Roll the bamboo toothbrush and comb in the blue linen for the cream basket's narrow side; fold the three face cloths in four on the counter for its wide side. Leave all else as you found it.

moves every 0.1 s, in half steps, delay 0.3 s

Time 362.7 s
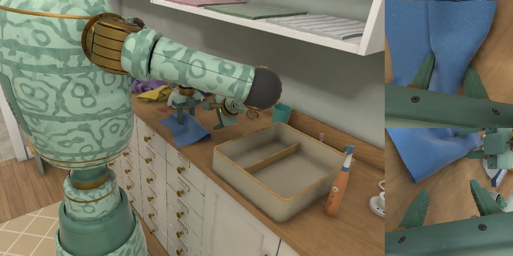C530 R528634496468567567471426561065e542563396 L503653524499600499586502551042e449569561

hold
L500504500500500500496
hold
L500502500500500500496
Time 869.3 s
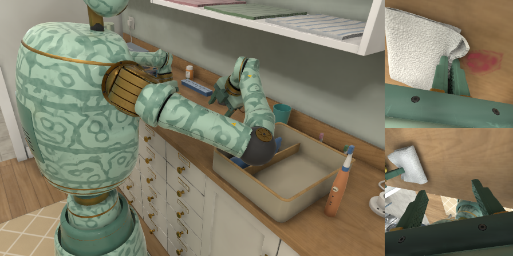C530 R530622486468585542551553432070e545599394 L486649544516597480441525577005e411604584

L497506501
hold
hold
L501496498503500503500
L502484494506500506500
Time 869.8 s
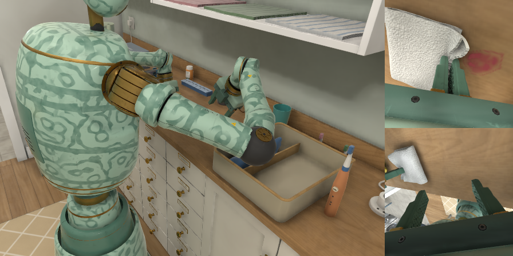C530 R530622486468585542551553432070e545599394 L486649544516597480441525577005e411604584

L505478491506500506500
L507474490507498504500
L508470488506498506500
L511468487506498506500
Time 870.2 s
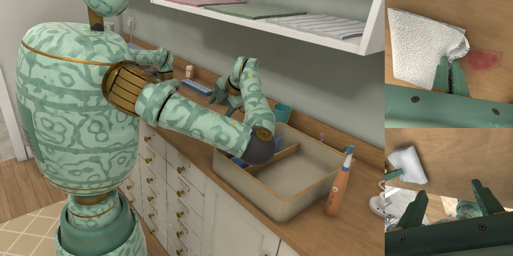C530 R530622486468585542551553432070e545599394 L486646543513598483440522577005e414603585

L514466482506498506500
L518464476508498507500
L522464471508500507500
L526468466508500507500
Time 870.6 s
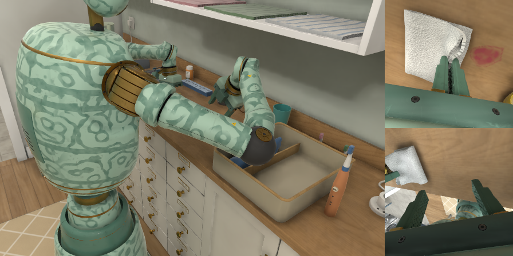C530 R530622486468585542551553432070e545599394 L489639540509599488438515577005e424596585

L529476463510498507500
L533482458510496507500
L536486455510498507500e573466463
L537490451510498507500e574470454
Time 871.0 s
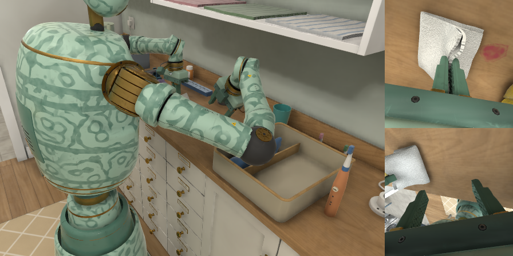C530 R530622486468585542551553432070e545599394 L494631533504600495437506578005e438587581

L536500453510498509500
L535508457510498507500
L532518460510498507500
L527528462508498507500
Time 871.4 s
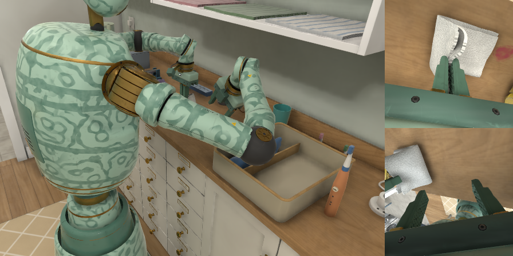C530 R530622486468585542551553432070e545599394 L503629523497600503436496577005e453582572

L524534466509498505500
L522534469507498504500
L521530475505500504500e527514462
L518528478505500504500
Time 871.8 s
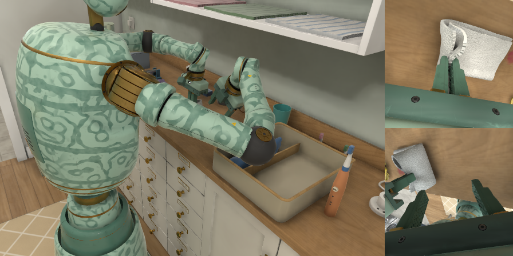C530 R530622486468585542551553432070e545599394 L509634515491599510435487575004e464581561

L513526479505500504500
L512524483505500504500
L511526485505500504500
L509526486507500504500
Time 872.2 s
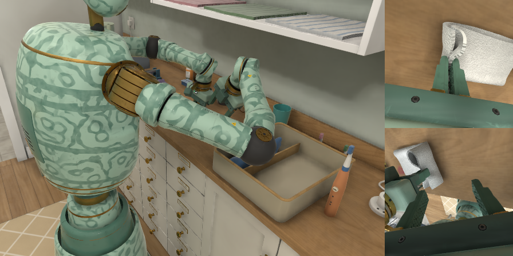C530 R530622486468585542551553432070e545599394 L513640510488598513435482574004e469585553

L503522490
L497516495
hold
hold
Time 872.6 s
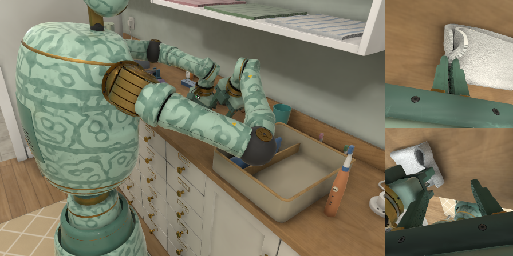C530 R531623485469586540551551431067e545598394 L516643508491599511435486575004e469588552

R496488501 L493506502
R502486492 L489498507510500509500
R510484482 L486494510
R516488476 L487486513504498501500
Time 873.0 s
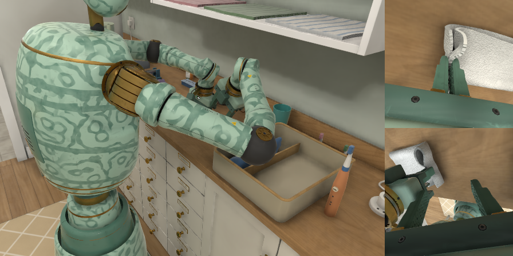C530 R531623485469586540552551431069e545598394 L515643508490599511435485575004e469587552

R516494476 L487480515497500497500
R511496480 L485480520495500496500
R506498489 L482482522495500496500
R501500496 L482480522495500496500
